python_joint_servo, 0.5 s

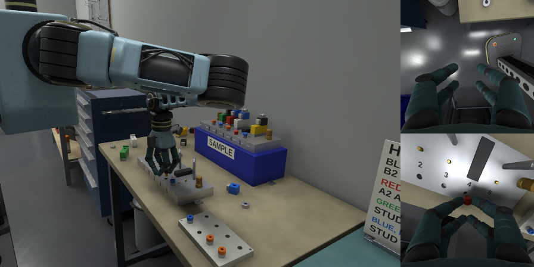R joints 80 39 -105 121 -108 76 -17, 347 -96 919, -1 -1 -100, 21 -98 1, 12, tips 19 -13 131, 19 15 131, -19 6 129, -19 -8 129. L joints 98 124 -99 135 -95 91 -94, 247 451 1030, 0 0 -100, -25 -97 0, 32, tips 19 24 131, 19 -24 131, -19 -24 131, -19 24 131. Torso joints 780. Base. Camera -93 -752 1288, 64 71 -30, 74 -67 2
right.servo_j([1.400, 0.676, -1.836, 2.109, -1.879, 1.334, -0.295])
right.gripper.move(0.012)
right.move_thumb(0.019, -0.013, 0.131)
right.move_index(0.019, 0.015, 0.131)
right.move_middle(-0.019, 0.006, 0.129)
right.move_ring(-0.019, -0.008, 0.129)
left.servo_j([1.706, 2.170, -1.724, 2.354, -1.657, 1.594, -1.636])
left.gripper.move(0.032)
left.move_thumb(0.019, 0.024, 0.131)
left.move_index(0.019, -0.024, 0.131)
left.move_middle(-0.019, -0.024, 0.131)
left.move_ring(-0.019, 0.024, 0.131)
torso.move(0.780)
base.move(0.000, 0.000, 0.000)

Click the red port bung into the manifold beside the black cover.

right.servo_j([1.382, 0.660, -1.842, 2.087, -1.901, 1.314, -0.293])
right.gripper.move(0.000)
right.move_thumb(0.019, -0.008, 0.129)
right.move_index(0.019, 0.007, 0.127)
right.move_middle(-0.019, 0.003, 0.128)
right.move_ring(-0.019, -0.005, 0.128)
left.servo_j([1.706, 2.169, -1.725, 2.353, -1.656, 1.593, -1.637])
left.move_index(0.019, -0.023, 0.131)
